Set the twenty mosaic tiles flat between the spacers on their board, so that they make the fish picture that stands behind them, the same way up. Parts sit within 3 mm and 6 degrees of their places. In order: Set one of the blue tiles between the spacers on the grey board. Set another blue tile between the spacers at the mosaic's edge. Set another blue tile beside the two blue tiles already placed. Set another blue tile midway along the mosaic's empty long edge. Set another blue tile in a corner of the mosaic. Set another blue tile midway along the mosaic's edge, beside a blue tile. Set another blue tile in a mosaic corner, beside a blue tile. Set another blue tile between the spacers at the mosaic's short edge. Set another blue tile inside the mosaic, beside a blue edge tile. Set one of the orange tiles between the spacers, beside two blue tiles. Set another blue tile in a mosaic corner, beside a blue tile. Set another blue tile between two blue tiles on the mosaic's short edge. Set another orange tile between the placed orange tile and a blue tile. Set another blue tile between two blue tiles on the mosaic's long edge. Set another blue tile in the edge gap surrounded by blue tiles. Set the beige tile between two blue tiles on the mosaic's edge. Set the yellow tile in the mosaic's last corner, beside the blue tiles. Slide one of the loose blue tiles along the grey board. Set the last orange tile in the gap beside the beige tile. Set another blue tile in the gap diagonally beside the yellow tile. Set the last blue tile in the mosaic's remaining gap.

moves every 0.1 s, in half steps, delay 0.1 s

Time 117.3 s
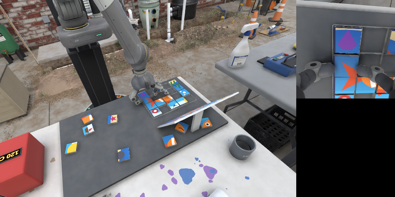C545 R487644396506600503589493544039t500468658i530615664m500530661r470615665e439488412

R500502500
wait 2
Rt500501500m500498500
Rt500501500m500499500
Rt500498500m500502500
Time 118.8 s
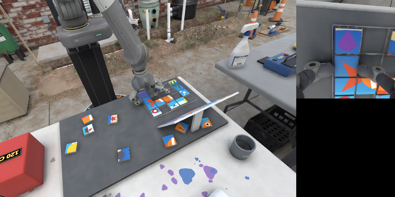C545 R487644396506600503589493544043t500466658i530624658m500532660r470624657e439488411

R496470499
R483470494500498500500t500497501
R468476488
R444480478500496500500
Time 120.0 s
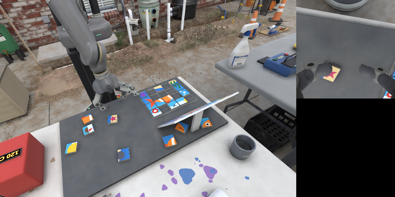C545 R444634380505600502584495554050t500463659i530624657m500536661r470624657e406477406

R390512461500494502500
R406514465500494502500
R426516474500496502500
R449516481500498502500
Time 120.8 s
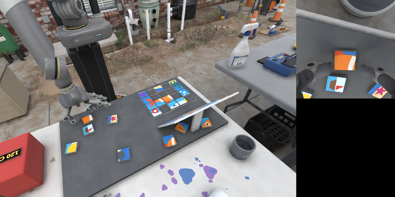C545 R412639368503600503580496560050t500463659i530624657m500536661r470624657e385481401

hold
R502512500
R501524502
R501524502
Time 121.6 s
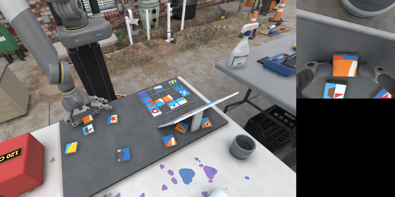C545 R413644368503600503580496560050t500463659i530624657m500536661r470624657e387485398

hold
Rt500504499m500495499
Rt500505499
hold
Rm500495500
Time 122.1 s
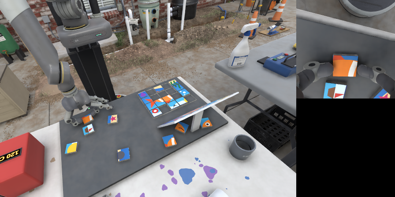C545 R413644368503600503580496560043t500466659i530624657m500532660r470624657e387485398

Rt500506500m500495500
Rt500502500m500499500
Rt500503499i500497503m500498499r500497502
Ri500494505r500495505
Ri500493506m500497498r500494505
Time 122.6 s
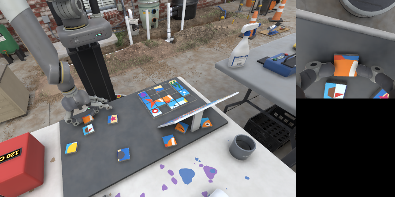C545 R413644368503600503580496560039t500468659i530624657m500530661r470623658e387485399

Rr500494505
Ri500496503r500496503
hold
Ri500497502m500497499r500498501
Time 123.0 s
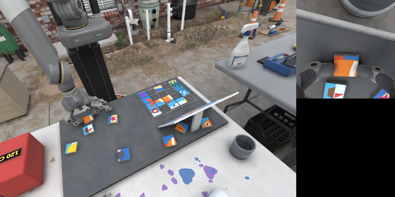C545 R413644368503600503580496560039t500468658i530616664m500531660r470616664e387485398

R500498500
R500484500
R502470500
R515472506
R532478514500502500500
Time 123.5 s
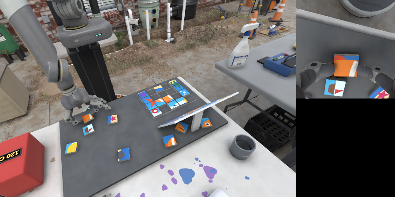C545 R413641368503600502580496560039t500468658i530615665m500531660r470615665e386482400

R556480522500504500500
R579482531500504498500
R596484538500504498500
R605488542502504500500
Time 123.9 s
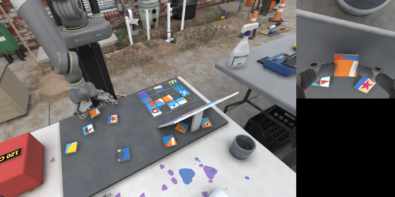C545 R425636373504600502582496558039t500468658i530615665m500531660r470615665e394478403

R609490543502506500500
R611492543500506498500
R609496543500506498500
R609498543500506498500
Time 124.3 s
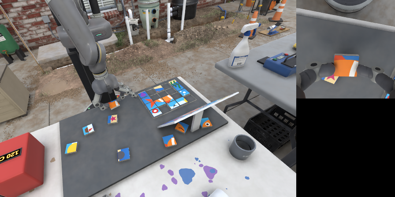C545 R449634383504600503584495554039t500468658i530615665m500531660r470615665e410477407

R611500543500504498500
R608502545502504499500e576512525
R608504545500506498500e576516527
R609506543500506498500
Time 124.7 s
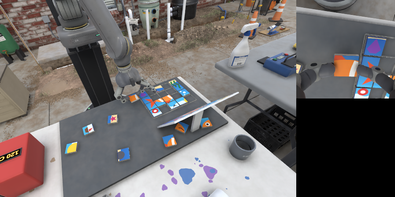C545 R473634392504600503586494550039t500468658i530615665m500531660r470615665e428479412

R607510542500504498500
R605514542500504498500
R592516537500504498500
R575516529500504498500
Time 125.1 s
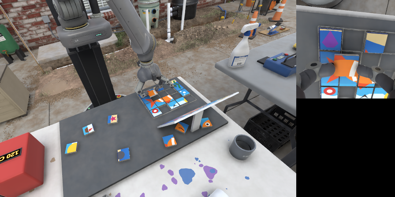C545 R498637402505600504588494547039t500468658i530615665m500531660r470615665e443485418

R551514519
R530512511
R513508505499500498500
hold
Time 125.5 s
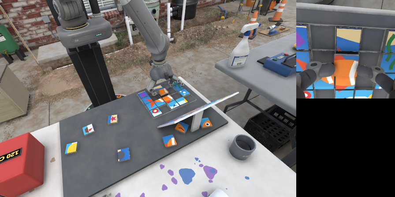C545 R510640407505600504589494545039t500468658i530615665m500531660r470615665e452490420

hold
hold
R498508500
R498516500500500502500
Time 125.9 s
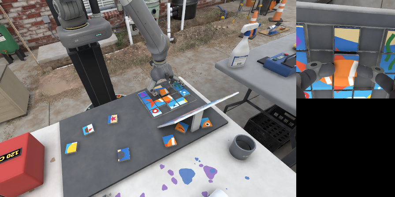C545 R511640407506600503589493545039t500468658i530615665m500531660r470615665e452490421

R498516500
R500510500
hold
hold
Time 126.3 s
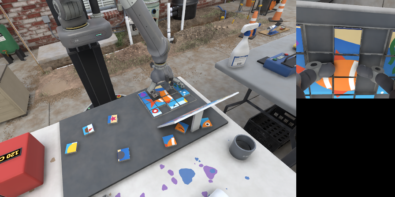C545 R510644407505600503589494545039t500468658i530615665m500531660r470615665e453493420

Rm500498499
Rt500501500m500499500
Rt500499500m500501500
Rt500498500m500502500
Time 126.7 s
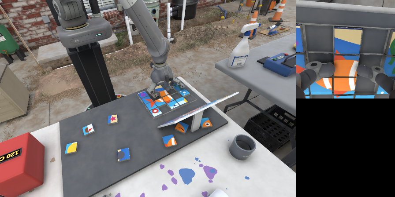C545 R510644407505600503589494545039t500468658i530615665m500531661r470615665e453493420

hold
Rt500498500i500505496m500501500r500505497
Ri500507494r500507495
Ri500508494r500507494
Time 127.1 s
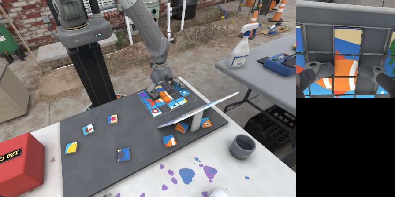C545 R510644407505600503589494545043t500467658i530617663m500533661r470618662e453493420

Ri500506496r500504496
Rr500503497
Ri500501499r500503497
R500498500t500497500m500503501
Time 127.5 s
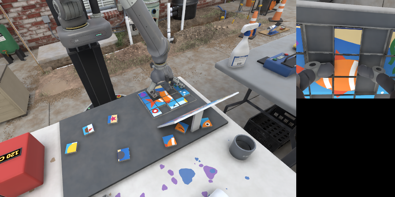C545 R510644407505600503589494545043t500466658i530623659m500533661r470619662e453493420

R500486500t500496501r500503497
R497472497r500503497
R486472488500502500500
R472480479r500505496
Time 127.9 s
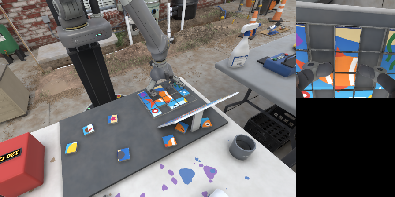C545 R510640406505600503589494545049t500463659i530623659m500535661r470616664e452490421

R454484460500504500500
R437482446500506500500r500505496
R424484432500508502500r500505496
R420486421500508502500r500504496
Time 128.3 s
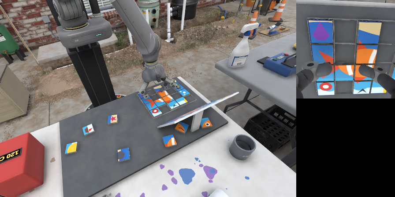C545 R498636397505600502591494541050t500462659i530623659m500535661r470621661e444486417

R422490415500508500500
R423490411500508500500r500504496
R428492408500508502500
R435496404500508502500
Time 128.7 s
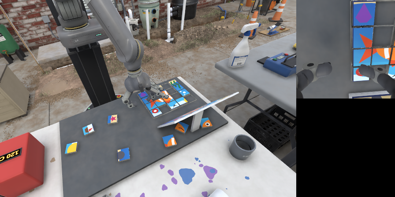C545 R479633375505600502594495535050t500462659i530623659m500535661r470621660e428484407

R442498400500508502500
R447500395500508502500
R456502393500508500500
R465506391500508500500
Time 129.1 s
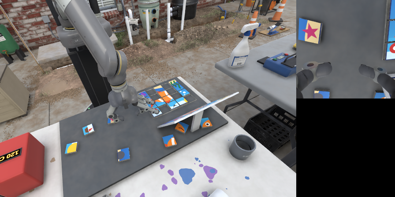C545 R468633354504600502595495530050t500462659i530623659m500535661r470621660e420489401

R476510387500508502500
R488514388498508501500
R497516403498506501500
R502518422498506500500
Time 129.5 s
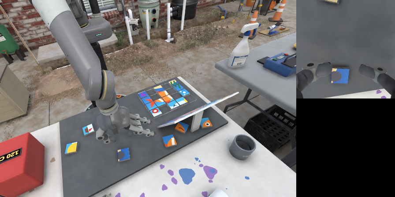C545 R464636327503600502597496524050t500462659i530623659m500535661r470621660e417506391

R507518446498504500500
R508516467498502500500
R506508485
hold
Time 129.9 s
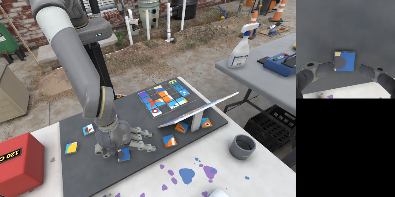C545 R465639319504600502598496522050t500462659i530623659m500535661r470621660e419516388

hold
hold
R500514502
R498526501
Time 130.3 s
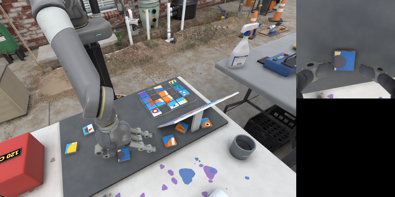C545 R465639319504600501598496522050t500462659i530623659m500535661r470621660e419515388

R498526500
R500518500
R500508500
hold
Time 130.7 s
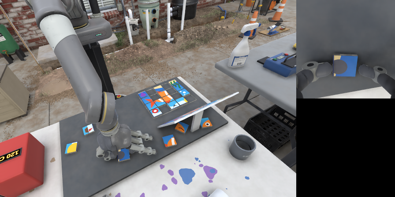C545 R465644319504600501598496522050t500462659i530623659m500535661r470621660e419519387

hold
hold
R500500502t500505499m500495499r500503497
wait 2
Rt500502499m500494499r500504496
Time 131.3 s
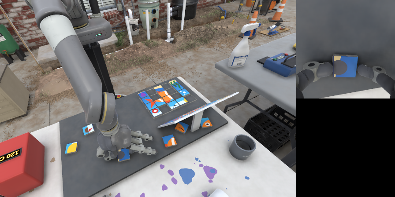C545 R465644319504600501598496522044t500465659i530623659m500532661r470621661e419519387

Rt500503499
Rt500504499m500499499r500504496
Ri500499500m500499499r500502498
Ri500498501m500498499r500501499
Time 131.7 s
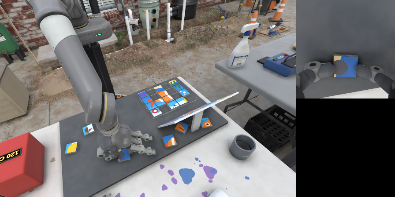C545 R465644319504600501598496522039t500467658i530623659m500530660r470620661e419519387

Ri500498501r500501499
Ri500501499r500501499
hold
hold
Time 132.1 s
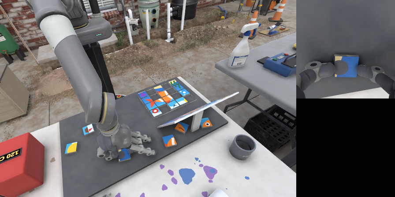C545 R465644319504600501598496522039t500468658i530615665m500530660r470616664e419519387

R500484500
R500470502500502500500
R503470515500508500500
R505478532500514500500
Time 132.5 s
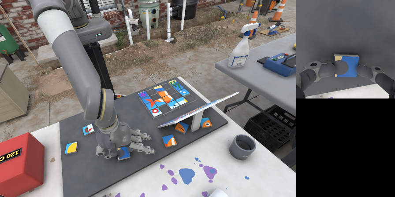C545 R465640319504600501598496520039t500468658i530615665m500531661r470616665e419516388

R509482556500522500500
R514482578500530500500
R520484597500536500500
R522486606502540500500
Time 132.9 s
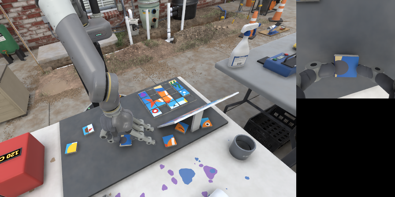C545 R467637334505600500600495501039t500468658i530615665m500531661r470616665e420504392

R521488608502540500500
R525490609500540500500
R527494609500542500500
R529496608500542498500
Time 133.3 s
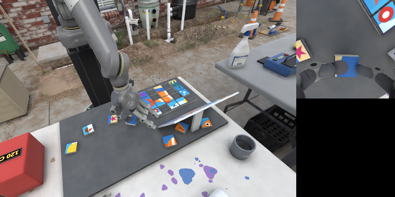C545 R472634358505600498595495469039t500468658i530615665m500531661r470616665e428489404

R532498606502542499500
R532500606502542500500
R536504605500540500500
R541506604500540500500
